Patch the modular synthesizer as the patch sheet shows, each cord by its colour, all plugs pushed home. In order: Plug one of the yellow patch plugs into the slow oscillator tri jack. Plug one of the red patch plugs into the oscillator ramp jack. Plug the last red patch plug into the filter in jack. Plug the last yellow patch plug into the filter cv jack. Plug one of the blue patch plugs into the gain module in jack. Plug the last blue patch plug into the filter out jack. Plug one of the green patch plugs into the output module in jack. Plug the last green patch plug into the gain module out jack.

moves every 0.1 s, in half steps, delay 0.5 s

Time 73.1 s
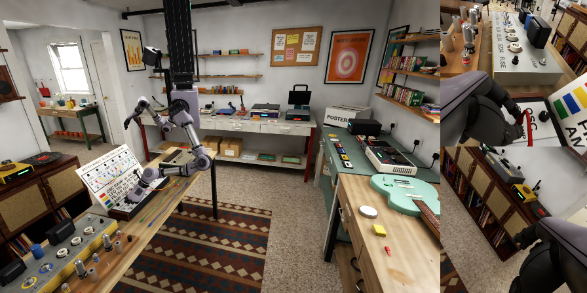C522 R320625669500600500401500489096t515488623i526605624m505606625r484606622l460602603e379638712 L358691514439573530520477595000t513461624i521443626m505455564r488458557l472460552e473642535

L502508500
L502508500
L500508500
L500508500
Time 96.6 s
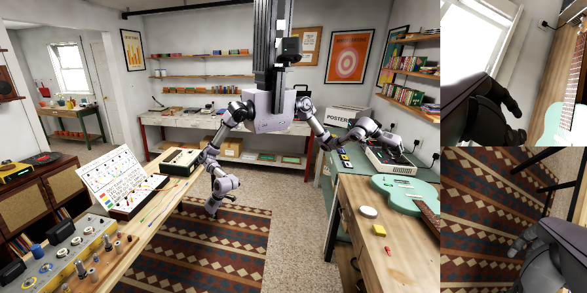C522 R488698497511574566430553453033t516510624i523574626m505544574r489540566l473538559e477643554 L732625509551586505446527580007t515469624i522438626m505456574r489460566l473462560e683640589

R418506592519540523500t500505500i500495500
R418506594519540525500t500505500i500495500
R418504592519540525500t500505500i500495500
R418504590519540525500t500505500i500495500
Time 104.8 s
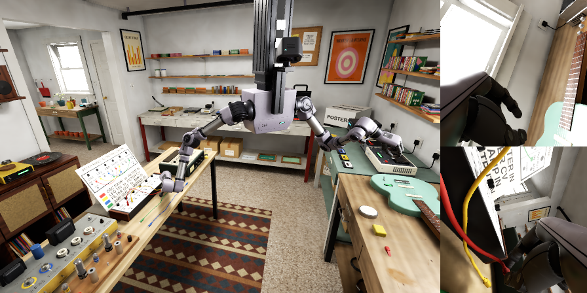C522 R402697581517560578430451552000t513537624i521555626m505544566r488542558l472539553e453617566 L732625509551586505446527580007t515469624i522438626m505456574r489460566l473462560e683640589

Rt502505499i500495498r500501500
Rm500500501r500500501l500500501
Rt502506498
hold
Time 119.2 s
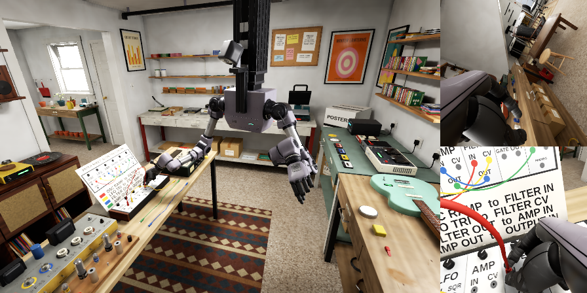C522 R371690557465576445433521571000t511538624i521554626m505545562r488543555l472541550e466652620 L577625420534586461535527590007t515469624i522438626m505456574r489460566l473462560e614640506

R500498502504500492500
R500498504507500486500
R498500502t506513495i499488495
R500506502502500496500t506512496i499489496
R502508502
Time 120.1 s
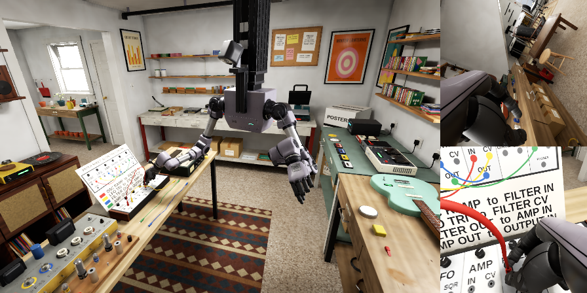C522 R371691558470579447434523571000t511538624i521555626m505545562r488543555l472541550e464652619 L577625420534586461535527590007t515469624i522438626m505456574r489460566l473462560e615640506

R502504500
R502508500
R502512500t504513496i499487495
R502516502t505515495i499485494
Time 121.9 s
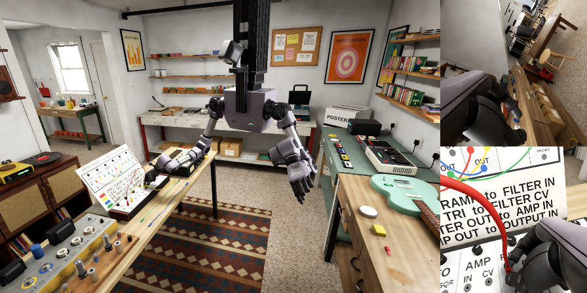C522 R371694558470579447434523571000t511538624i521553625m505545562r488543555l472541550e465652618 L577626420534586461535527590007t515469624i522438626m505456574r489460566l473462560e615640506

R500494498t500497500i500502500
R500488498t500497500i500502500
R500486500i500502500
Rt500500499
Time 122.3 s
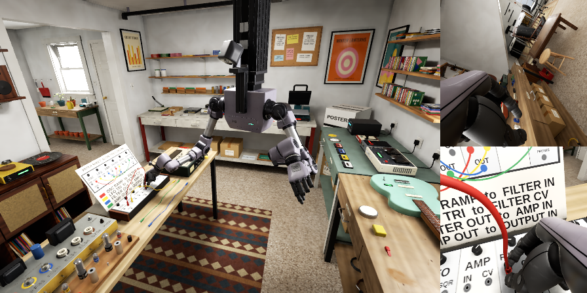C522 R371694558470580447434523572000t511536624i521555626m505545562r488543555l472541550e465652618 L577626420534586461535527590007t515469624i522438626m505456574r489460566l473462560e614640506

R498498500t502501500m500499504r500499503l500499503
Rt503500500m500499506r500497506l501497505
Rm500500507r500498508l501497505
Rt503501501i500498500m500500509r500499508l501498506
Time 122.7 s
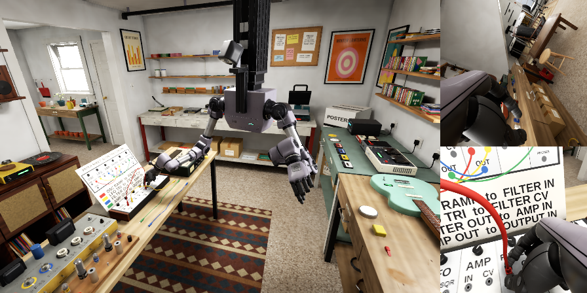C522 R371692558471580447434523572002t511534624i521558626m505545562r488543555l472541550e465652618 L577625420534586461535527590007t515469624i522438626m505456574r489460566l473462560e614640506

Rt502504500i500495500
Rl500500503
Rt500505500i499494500
Rt500501500i500497500
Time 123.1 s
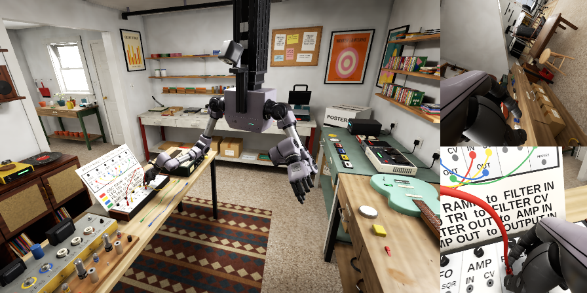C522 R371691558471580447434523572002t512534624i521559626m505544566r488541558l472539553e464652618 L577625420534586461535527590007t515469624i522438626m505456574r489460566l473462560e615640506

Rt500504499i499495498m500500499r500500499
Rt501511496i499488495m500500497r500500497l500500498
Rt502514496i499486495
Rt502513496i499487495m500500497r500500497l500500497
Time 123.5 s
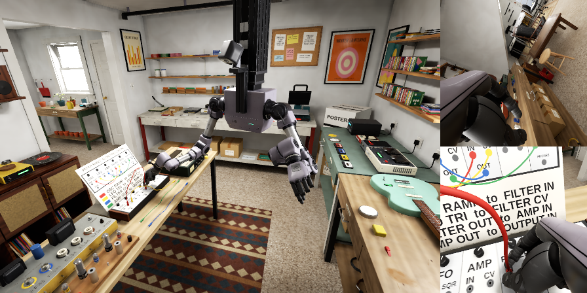C522 R371691558471580447434523572000t515536624i521555626m505544574r489540566l473537559e464652618 L577625420534586461535527590007t515469624i522438626m505456574r489460566l473462560e614640506

Rt502513496i499487495m500500497r500500497
Ri499487494m500500497l500500498
R502504500i499487494m500500497r500500497l500500498
R502506500t503514495i499486494m500500497l500500498
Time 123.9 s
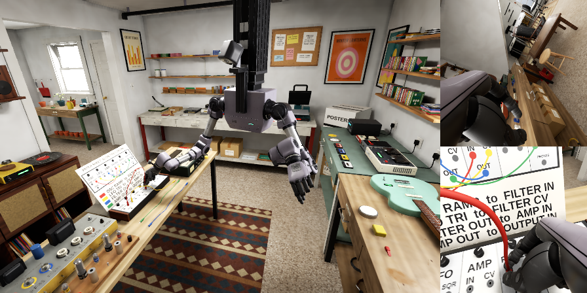C522 R371691558470580447434523572000t515537624i521553626m505544573r489540565l473537559e464652618 L577625420534586461535527590007t515469624i522438626m505456574r489460566l473462560e615640506

R502510500m500500497r500501497l500501498
R504516502m500500497r500501497l500501498
R506520504
R508524504m500501497r500501498l500501498
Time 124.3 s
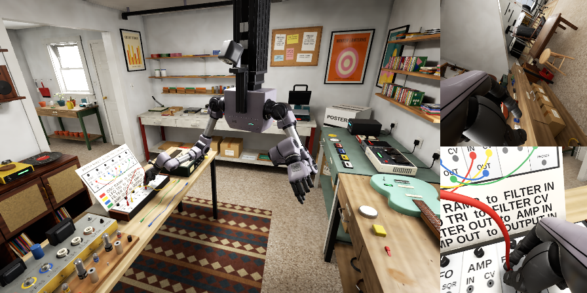C522 R371691558470580447434523572000t514538624i521552626m505544569r489540561l473537556e464652618 L577625420534586461535527590007t515469624i522438626m505456574r489460566l473462560e615640506

R508528504
R510528504
hold
Rt502515495r500501500l500501499
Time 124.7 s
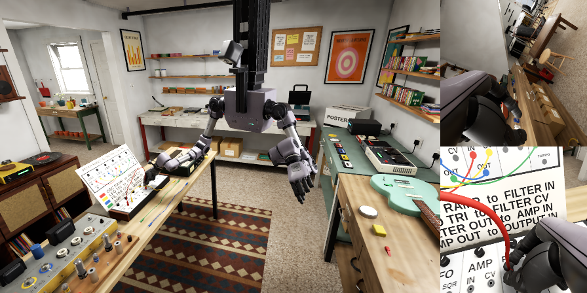C522 R370692557470579447434523571000t514538624i521552626m505544566r488541558l473538553e465652618 L577625420534586461535527590007t515469624i522438626m505456574r489460566l473462560e615640506

hold
hold
R504510502t502513496i499490496m500500501r500500501l500500501
R502502502t501506498i500498498m500499505r500498504l500499504
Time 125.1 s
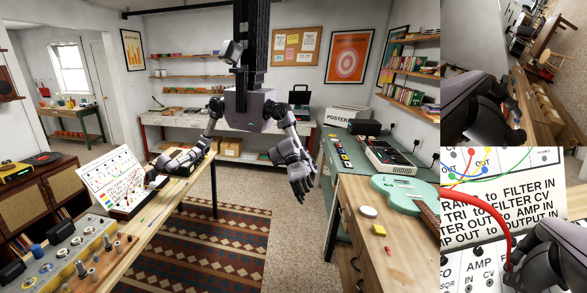C522 R370693558470579447434523571000t514537624i521551625m505545563r488542556l472539551e465652618 L577626420534586461535527590007t515469624i522438626m505456574r489460566l473462560e615640506

R500502502t501497500i501508500m500499509r500498507l501498507
Rt501494500i501511500m500501508r500500507l500499506
Rt501494500i501511500m500500506r500499506l500499505
Rt500495500i500506501m500499504r500499504
Rt500498500i500501500m500499502
hold
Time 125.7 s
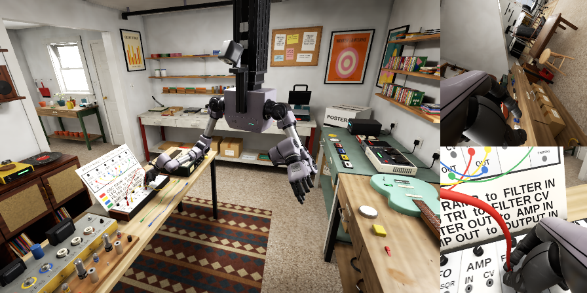C522 R370693558470579447434523571000t514537624i521551625m505545564r488542557l472540552e465652618 L577626420534586461535527590007t515469624i522438626m505456574r489460566l473462560e615640506

Rt500501500i500499500
hold
hold
R513494517t500499500i500501500
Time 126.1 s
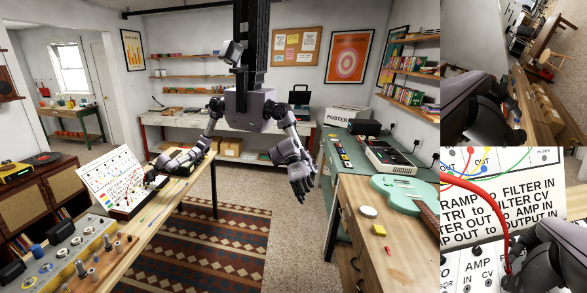C522 R370694558471580447434523572007t515531624i522563625m505544573r489540565l473538559e464652618 L577625420534586461535527590007t515469624i522438626m505456574r489460566l473462560e614640506

R527488533
R546484536
R561480527
R577478518
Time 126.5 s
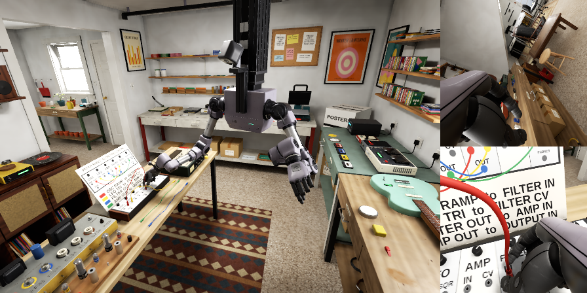C522 R370693558471580447434523572007t515531624i522562626m505544574r489540566l473538559e464652618 L577625420534586461535527590007t515469624i522438626m505456574r489460566l473462560e614640506

R585476514502500500500
R579484518514500499500
R567496523526498495500
R545510524538496494500
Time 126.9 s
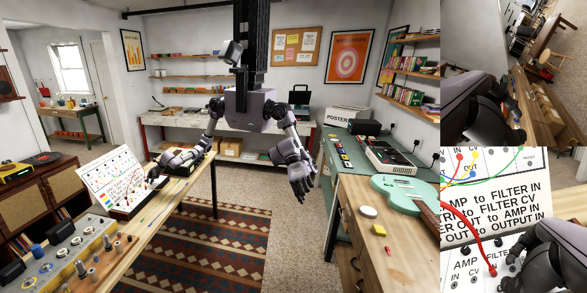C522 R378690564470580447434523572008t515530624i522563626m505544574r489540566l473538559e468652626 L577625420534586461535527590007t515469624i522438626m505456574r489460566l473462560e615640506

R525522527546496492500
R517526529551496488500
R517524531551496486500
R517524529549496486500
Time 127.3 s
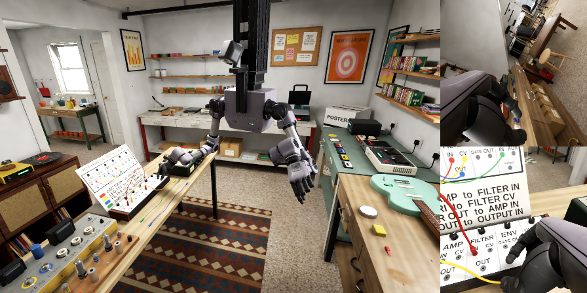C522 R395686568471583453434518573009t515530624i522563626m505544574r489540566l473538559e480655631 L577625420534586461535527590007t515469624i522438626m505456574r489460566l473462560e615640506

R515522529549494484500
R515522529549494482500
R513520527547496482500
R511520525547496480500
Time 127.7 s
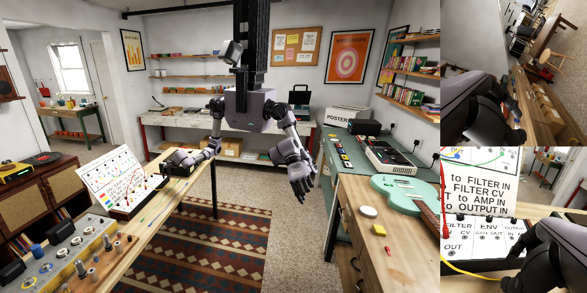C522 R402691576479596485432497573009t515530624i522563626m505544574r489540566l473538559e486657624 L577625420534586461535527590007t515469624i522438626m505456574r489460566l473462560e614640506

R509518522547496478500
R509518522547496478500
R507516520545496478500
R503516518543496476500
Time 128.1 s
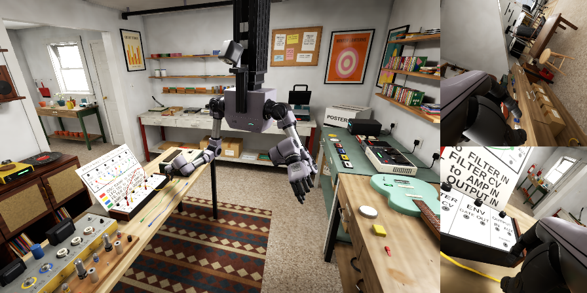C522 R406696584491598520428479566009t515530624i522563626m505544574r489540566l473538559e486657617 L577625420534586461535527590007t515469624i522438626m505456574r489460566l473462560e614640506

R499516516543496476500
R497512512535498482500
R498510508523498487500
R498506506510498492500
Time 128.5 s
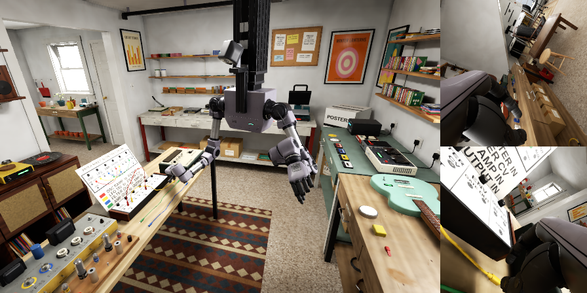C522 R408699591504585553422470554009t515530624i522563626m505544574r489540566l473538559e483657610 L577625420534586461535527590007t515469624i522438626m505456574r489460566l473462560e614640506

hold
R500500500500500500500
hold
R500502500
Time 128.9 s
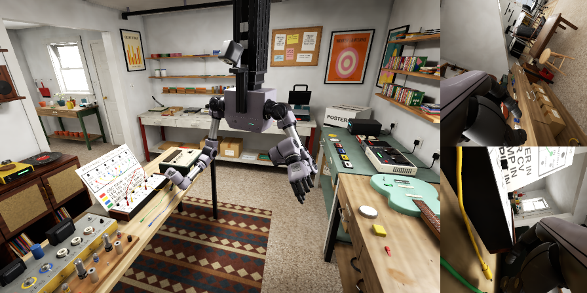C522 R409702594515564575415469543009t515530624i522563626m505544574r489540566l473538559e478655602 L577625420534586461535527590007t515469624i522438626m505456574r489460566l473462560e614640506

R500518500
R500534500
R500536500500500502500
R500530500
R498516500500500500500
R500508500
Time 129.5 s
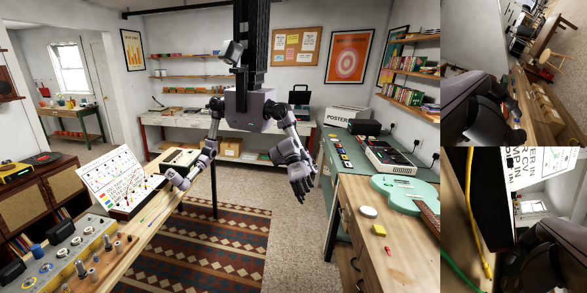C522 R409702595516561577415469542009t515530624i522563626m505544574r489540566l473538559e477654601 L577625420534586461535527590007t515469624i522438626m505456574r489460566l473462560e615640506

hold
Rt505498501
Rt505500501i500498500
Rt504504501i500495500
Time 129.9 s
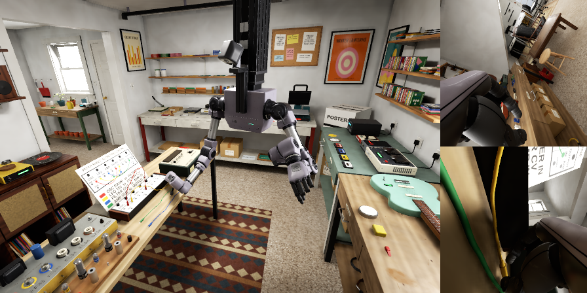C522 R408709595516561578415468542008t513530624i522563626m505544574r489540566l473538559e476654598 L577625420534586461535527590007t515469624i522438626m505456574r489460566l473462560e615640506

hold
Rt504506500i500495500
Rt504507500i500495500
Rt503506500i499494500
Ri500497500
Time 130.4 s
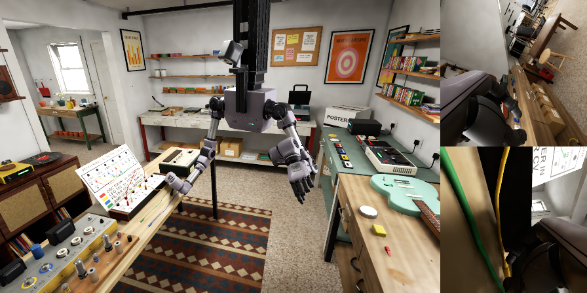C522 R408709595516561578415469542007t511531624i522562626m505544574r489540566l473538559e475653598 L577626420534586461535527590007t515469624i522438626m505456574r489460566l473462560e614640506

Rt503504498i499495497r500500499
Rt503507497i499492496m500500497r500500497l500500497
hold
Rt503508498i499492498m500500497r500500497
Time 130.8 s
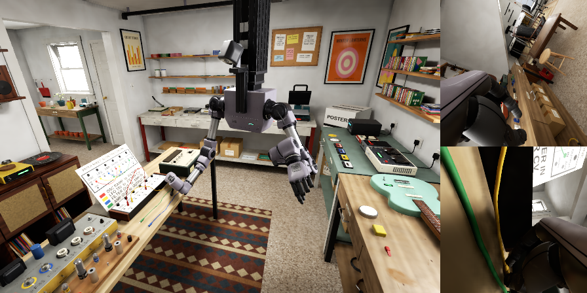C522 R408710595516561577415469542000t512537625i521557626m505544574r489540566l473538559e476653598 L577625420534586461535527590007t515469624i522438626m505456574r489460566l473462560e615640506

Rm500500497r500500497l500500498
Rm500500497l500500498
Rm500500497r500500497l500500498
R502498502
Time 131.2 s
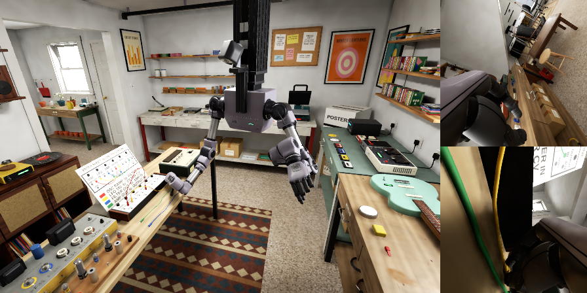C522 R408710595516561577415469542000t512537624i521555625m505544572r489540564l473538558e476653598 L577625420534586461535527590007t515469624i522438626m505456574r489460566l473462560e615640506

R506482498502500504500m500500497r500501498l500501498
R508464494504500508500t503507498i500493497
R497454486505500516500t503505499i500495498
R481450481507504522500m500500501l500500501
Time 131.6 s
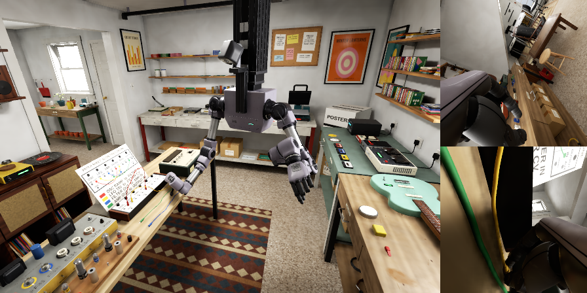C522 R408710595516561577415469542000t512537624i521555626m505544569r489540561l473538555e476653598 L577625420534586461535527590007t515469624i522438626m505456574r489460566l473462560e614640506

R459450480507506522500t502507498i499494498r500500501
R447454486505508520500t502506498i500495498
R454478496503506512500m500500501
R468500501502504504500r500500501
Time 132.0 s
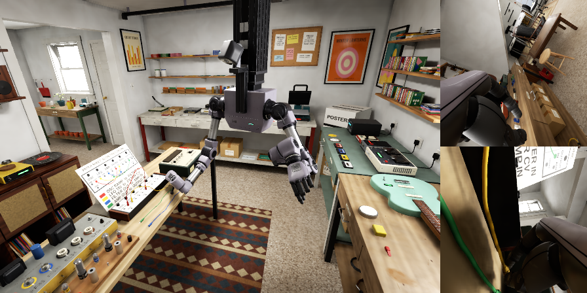C522 R409704594513561578416464541000t512537624i521555626m505544566r488541559l473539553e477654599 L577625420534586461535527590007t515469624i522438626m505456574r489460566l473462560e614640506

R486508501m500500501
R494502500
hold
R500500500
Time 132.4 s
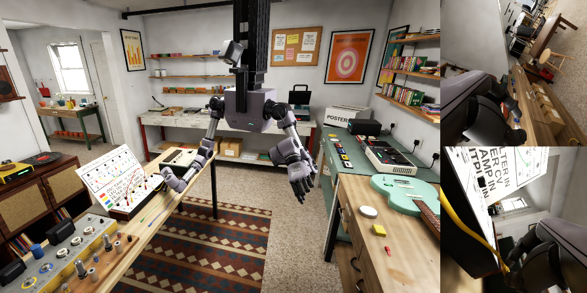C522 R400694591507559580425450543000t513537624i521555626m505544567r488541559l473539554e471651594 L577625420534586461535527590007t515469624i522438626m505456574r489460566l473462560e614640506

hold
R500502500
R498508500500498502500
R496514500498498502500
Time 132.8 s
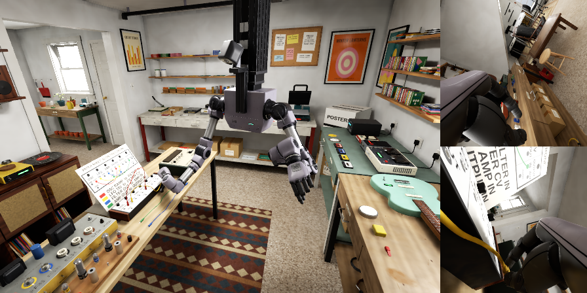C522 R397695591508559581426449544000t513537624i521555626m505544568r488541560l473539554e467649592 L577625420534586461535527590007t515469624i522438626m505456574r489460566l473462560e614640506

R498516502
R498510502t502505499l500500501
R498506502i500495499m500500501r500500501
Rt503503500
Ri500495499l500500501
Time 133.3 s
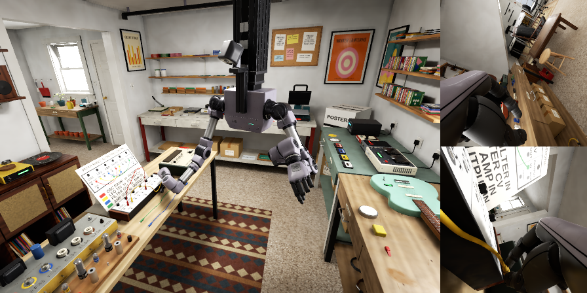C522 R396696591506559581426448543000t513537624i521555626m505544568r488541560l473539554e467649592 L577625420534586461535527590007t515469624i522438626m505456574r489460566l473462560e615640506

Rm500500501
R500500500t503505499i499493498r500499501
R502486496494500502500t504512496i499487494
R502472492486502507500t505520492i498480490m500500498r500500499l500500499
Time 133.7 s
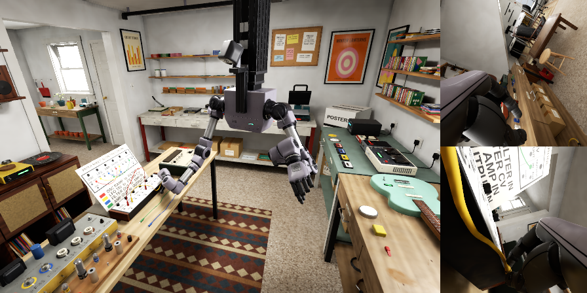C522 R396698591506559580426449544000t511538624i521556626m505544568r488541561l473539555e467649591 L577625420534586461535527590007t515469624i522438626m505456574r489460566l473462560e615640506

R497468486471502513500t504517494i499484493m500500497r500500497l500500498
R487472481457502518500t505514495i499487494m500500497
R481478481453502522500t506510497i499491496m500500497r500501497l500501498
R479484483453500522500i499490496m500500497l500501498
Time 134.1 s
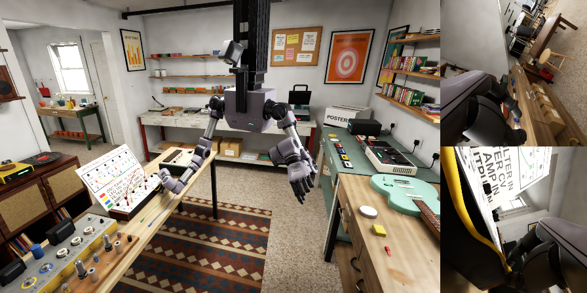C522 R396698591506560580426449544000t512537624i521555626m505544569r489541562l473539556e467649591 L577625420534586461535527590007t515469624i522438626m505456574r489460566l473462560e615640506

R479488483451496522500r500501498l500501498
R477488485449496522500m500501498r500501498l500501498
R477490487451496520500
R479492487451494518500
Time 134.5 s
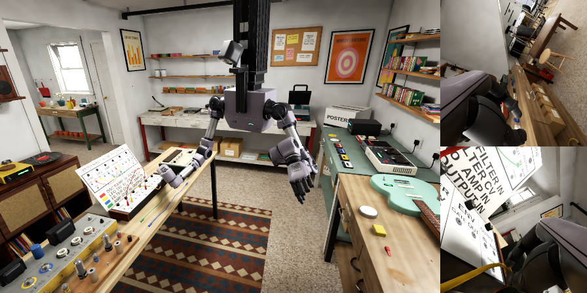C522 R394692587499579562432454558000t510538624i521554625m505544566r489541559l473539554e469651597 L577625420534586461535527590007t515469624i522438626m505456574r489460566l473462560e615640506

R479492487449494518500
R481492485449494516500t505512496i499488495
R479492483449494514500t505511497i499489496
R477494485447494514500t505512496i499488495
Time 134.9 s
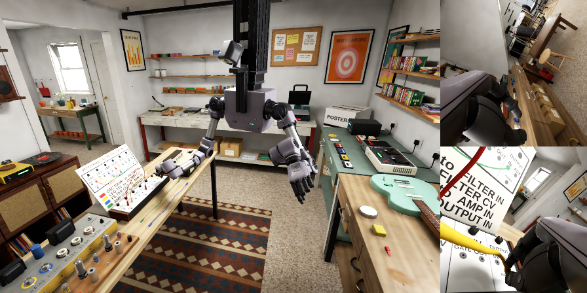C522 R389690582484595529438468571000t511538624i521555626m505544563r488542556l472540551e471653605 L577625420534586461535527590007t515469624i522438626m505456574r489460566l473462560e615640506

R477496487447494512500t505514495i499486494
R477498485448494508500t505517494i499484493
R477502479456494504500t505519493i498482492
R477508475466496502500t506521492i498480490
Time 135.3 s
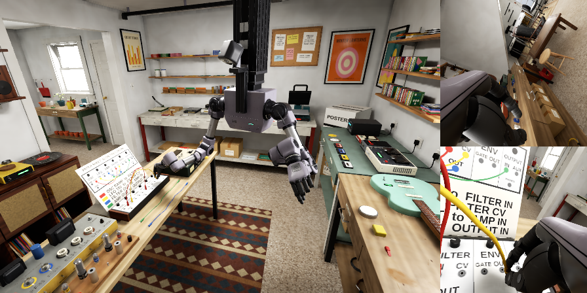C522 R383688577471595490437489577000t511538624i521555626m505545563r488542556l472540551e472654617 L577625420534586461535527590007t515469624i522438626m505456574r489460566l473462560e615640506

R479514473482498501500t507522491i498478489
R481518473t508522491
R489512481t508519493i498482491r500501500
Rt508512496i499488495
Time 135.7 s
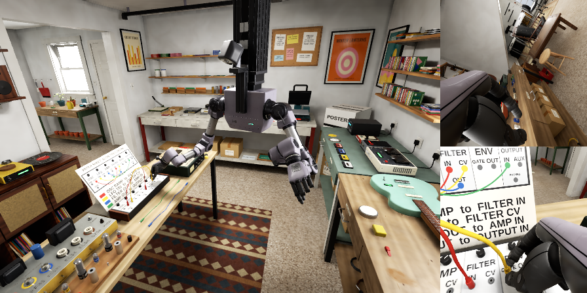C522 R378687572466582453434515574000t511538624i521554625m505545563r488542556l472540551e469652632 L577626420534586461535527590007t515469624i522438626m505456574r489460566l473462560e615640506

R500502502500500500500t508510497i499490496
hold
Rt506511497
hold
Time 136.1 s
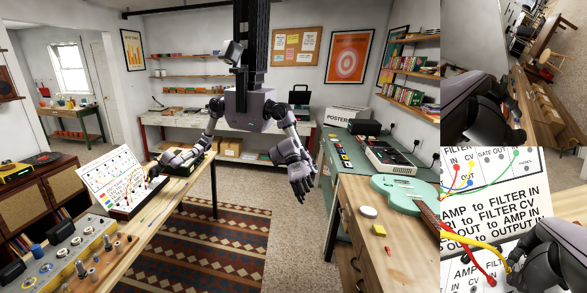C522 R374690565466575444433523570000t510539623i521554625m505545563r488543556l472540551e467651631 L577625420534586461535527590007t515469624i522438626m505456574r489460566l473462560e614640506

hold
hold
hold
hold
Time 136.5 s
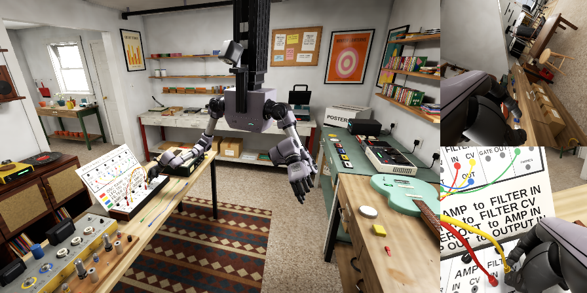C522 R373690565466575444433523570000t513538624i521555626m505545563r488543556l472540551e467652630 L577625420534586461535527590007t515469624i522438626m505456574r489460566l473462560e614640506

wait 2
R500502504502500500500
R500506506506500500500
R500508504
R500506500
R500506500
R500508500
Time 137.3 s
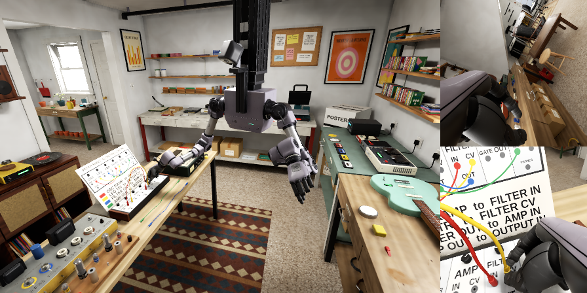C522 R373690565466575444433522570000t513537624i521555626m505545563r488543556l472540551e467652630 L577625420534586461535527590007t515469624i522438626m505456574r489460566l473462560e615640506

hold
Rt503512496
hold
hold
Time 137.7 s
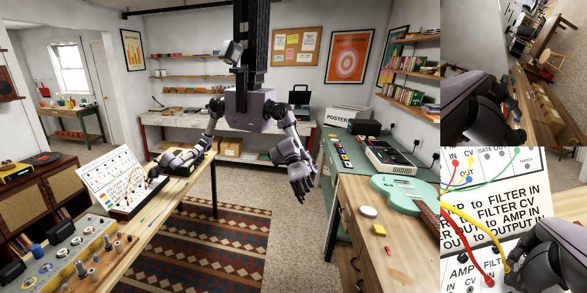C522 R373692566466577446433521571000t513537624i521555626m505545563r488543556l472540551e467652630 L577625420534586461535527590007t515469624i522438626m505456574r489460566l473462560e615640506

R500506500
R502508502
R502512502t504512496i499488495
R502516502t504515495i499486494
